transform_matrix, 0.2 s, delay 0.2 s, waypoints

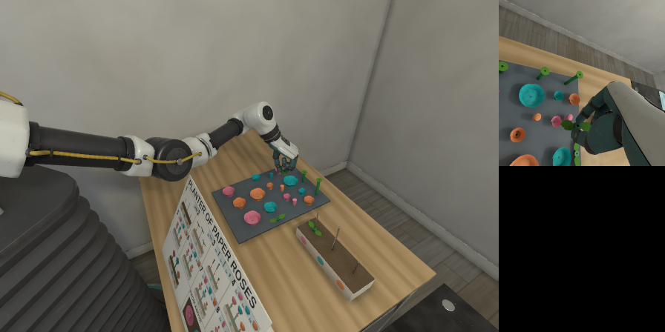R 549 -500 156, -13 9 -99, 29 -95 -13, 1, tips 15 35 124, 16 59 126, 6 44 72, -9 41 64, -22 39 58. Base. Camera -77 -642 697, 71 31 -63, 36 -93 -5
matrix: 0.947 0.293 -0.129 0.549 0.306 -0.948 0.092 -0.500 -0.095 -0.127 -0.987 0.156; gripper: 0.001; thumb: 0.015 0.035 0.124; index: 0.016 0.059 0.126; middle: 0.006 0.044 0.072; ring: -0.009 0.041 0.064; little: -0.022 0.039 0.058
base: 0.000 0.000 0.000

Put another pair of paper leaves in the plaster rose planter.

matrix: 0.948 0.311 -0.069 0.500 0.316 -0.945 0.084 -0.594 -0.039 -0.101 -0.994 0.166; gripper: 0.000; thumb: 0.015 0.037 0.124; index: 0.016 0.057 0.125; ring: -0.010 0.041 0.064; little: -0.021 0.039 0.058
